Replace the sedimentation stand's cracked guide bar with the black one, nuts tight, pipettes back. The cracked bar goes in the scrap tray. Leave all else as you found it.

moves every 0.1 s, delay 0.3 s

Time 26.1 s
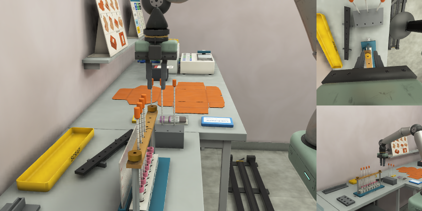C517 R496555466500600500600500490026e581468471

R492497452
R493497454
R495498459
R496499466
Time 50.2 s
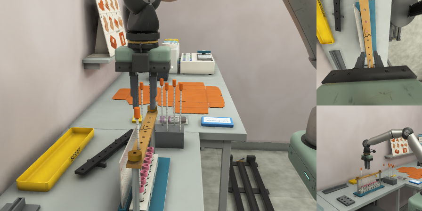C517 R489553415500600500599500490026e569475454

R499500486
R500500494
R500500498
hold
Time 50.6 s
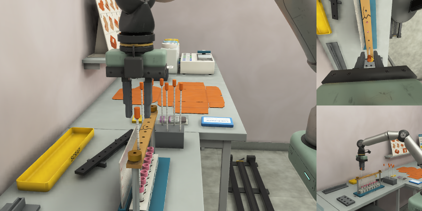C517 R488553404500600500599500490026e565479448

hold
R500500500500500500484
hold
hold
hold
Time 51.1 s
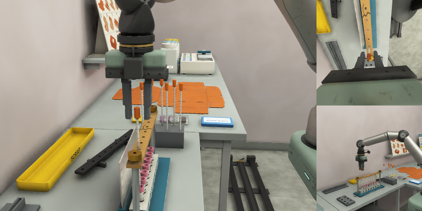C517 R488553404500600500599500490026e565479448

R500497500
R500492500
R500482500
R500471500
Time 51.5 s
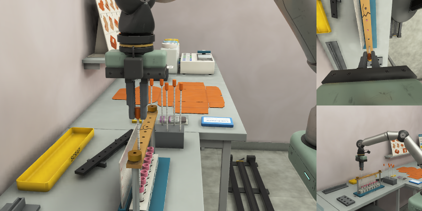C517 R488553404500600500599500490011e565479448

R500463500
R500458500
R500456500
R500456500
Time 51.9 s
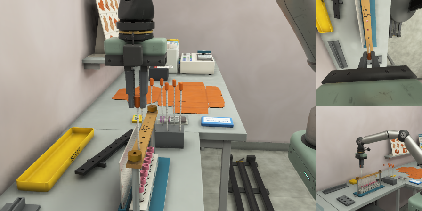C517 R488543404500600500599500490011e566478448

R500458504
R500462510
R502472521
R503485535
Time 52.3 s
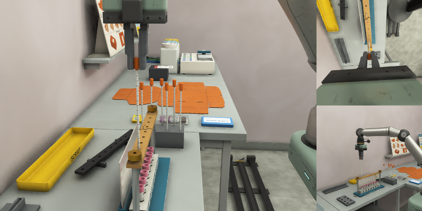C517 R488524404500600500600500490011e566478447

R504494545
R505498549
R505500550
R505500551
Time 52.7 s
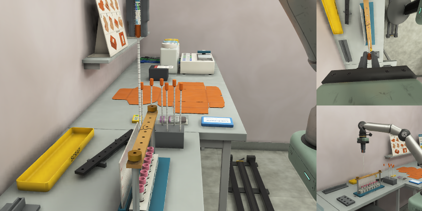C517 R489514416500600500599500490011e570474453

R505500551
R505500551
R505501551
R505501551
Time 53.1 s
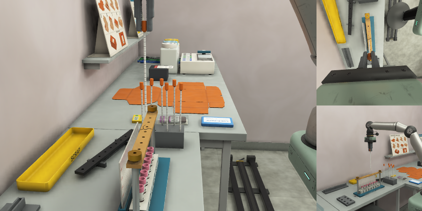C517 R491514438500600500600500490011e578469462

R505502550
R504504548
R503512544
R502523538
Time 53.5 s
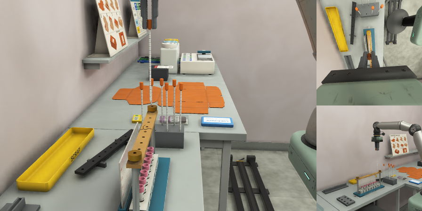C517 R493514460500600500600500490011e583467468

R502533533
R501539530
R501540528
R501540526
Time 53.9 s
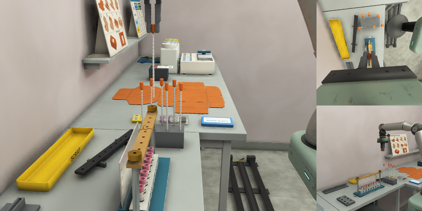C517 R495521479500600500600500490011e585466473

R501536521
R501530514
R500521507
R500512503
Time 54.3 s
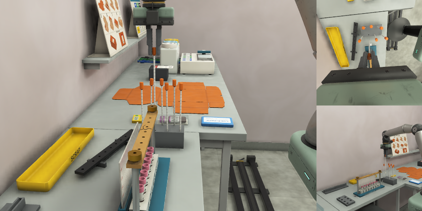C517 R495539491500600500599500490011e583468477

R500506501
hold
hold
R500500499
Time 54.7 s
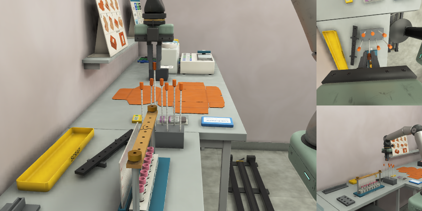C517 R495547494500600500600500490011e582468478

hold
R500500500
R500501501
R500504501
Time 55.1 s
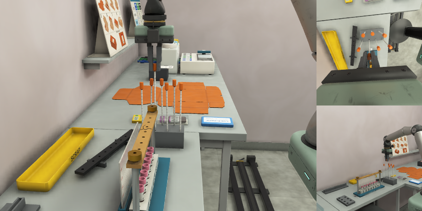C517 R495548493500600500600500490011e582468478

R500510501
R500518501
R500528500
R500529500
R500522500
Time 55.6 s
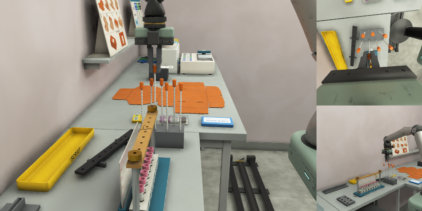C517 R495551494500600500600500490011e581469478

R500512500
R500505500
hold
hold
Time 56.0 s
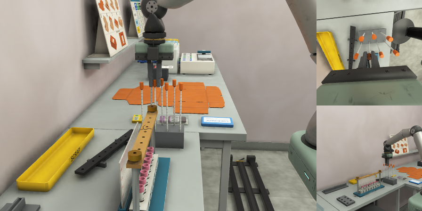C517 R495561494500600500599500490011e578470479

R500499500500500500515
hold
R500500500
hold
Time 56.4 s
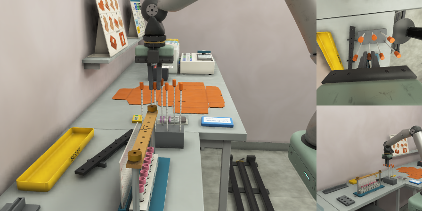C517 R495562494500600500600500490016e578470479

R500499496
R499497489
R498496480500503500500
R497494472500508500500
R497495471500519500509
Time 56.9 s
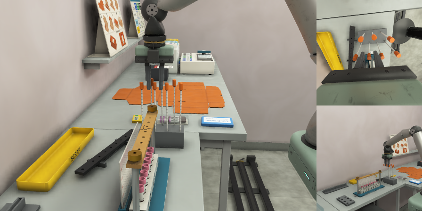C517 R495562493500600500599500490026e578470478

R498497478500533500500
R499500486500544500500
R500501490500550500500
R500501491500552500500
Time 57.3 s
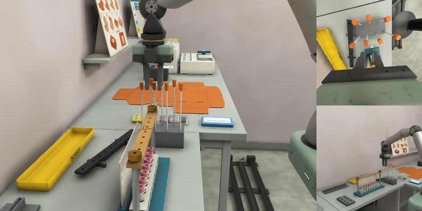C517 R494560481500600500595500469035e578469473

R500502492500553500500
R499502492500553500500
R499502492500553500500
R500502492500553500500
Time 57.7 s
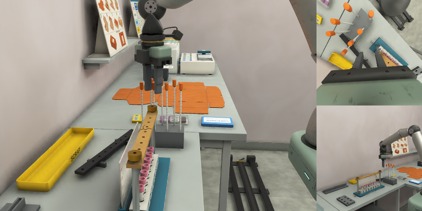C517 R494560477500600500547500412035e578469469

R501502492500553500500
R500502492500553500500
R500502492500553500500
R500502492500553500500
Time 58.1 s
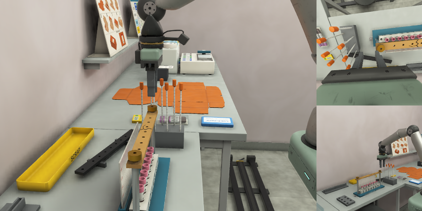C517 R494561473500600500469500405035e578469464

R500502493500553500500
R500502492500553500500
R500502492500553500500
R500501492500553500500
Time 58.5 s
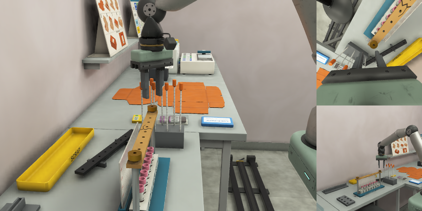C517 R494562470500600500410500457035e577470460

R499501492500553500500
R499503492500548500500
R500506494501540500500
R500509496500528500500
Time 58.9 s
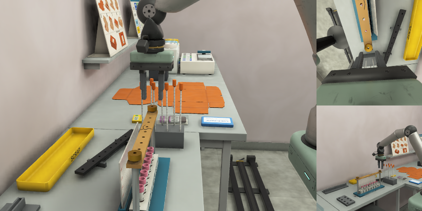C517 R494562466500600500406500535035e577470455

R500512498500514500500
R500512500500505500500
R500509500
R500505500
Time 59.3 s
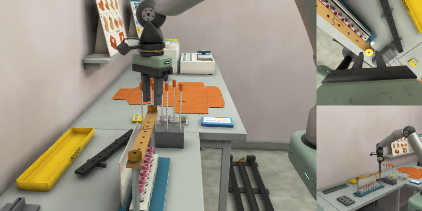C517 R494565464500600500437500577035e575471451

hold
hold
hold
R500500500500500500465
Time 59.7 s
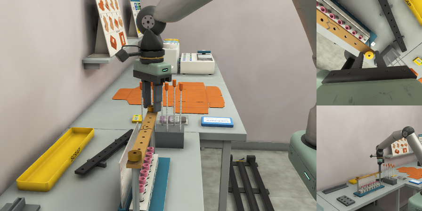C517 R494569464500600500439500579035e575472451

hold
hold
hold
R500500500500488500500
R500500500500466500500
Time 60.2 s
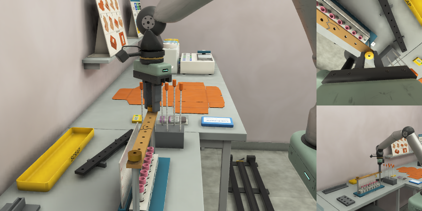C517 R494569464500600500439500579025e575472451

R500500501500451500500
R500500501500447500500
R500500501500448500500
R500500500500448500500
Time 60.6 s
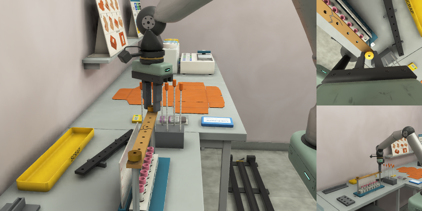C517 R494569464500600500416500554025e575471454

R500500500500447500500
R500500501500447500500
R500500501500447500500
R500500501500447500500
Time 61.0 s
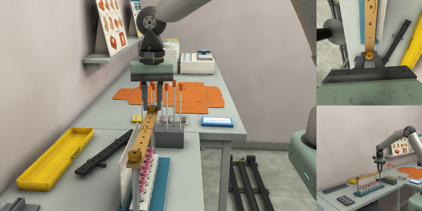C517 R494569464500600500403500477025e575471458

R500500500500448500500
R499500500500447500500
R499500500500447500500
R499500500500447500500
